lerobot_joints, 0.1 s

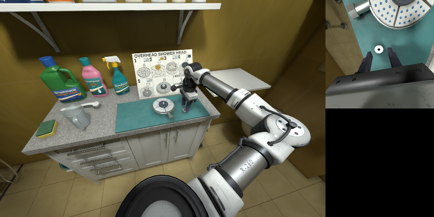R joints 67 99 -84 99 -80 94 -74, 731 -145 52, 0 1 -100, 96 29 0, 44. Torso joints 575. Camera 252 -1 500, 72 -1 -70, -1 -100 0
{"j1.pos": 66.8, "j2.pos": 98.8, "j3.pos": -84.4, "j4.pos": 99.2, "j5.pos": -80.2, "j6.pos": 93.9, "j7.pos": -73.9, "grip.pos": 40, "t1.pos": 575.0}

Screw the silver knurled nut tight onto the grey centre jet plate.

{"j1.pos": 66.9, "j2.pos": 98.6, "j3.pos": -84.6, "j4.pos": 99.3, "j5.pos": -80.4, "j6.pos": 93.7, "j7.pos": -73.9, "grip.pos": 40, "t1.pos": 575.0}
